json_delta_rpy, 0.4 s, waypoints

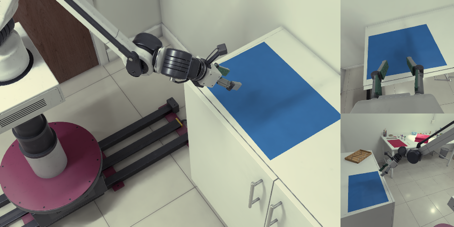R 595 -554 973, 72 -5 -69, -7 -100 1, 55. Camera -4 -1315 2102, 26 54 -80, 85 -53 -8

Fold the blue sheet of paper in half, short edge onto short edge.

{"arm": {"position": {"x": 109.6, "y": -30.2, "z": -66.2}, "rotation": {"roll": -0.3, "pitch": -9.2, "yaw": 2.3}}}
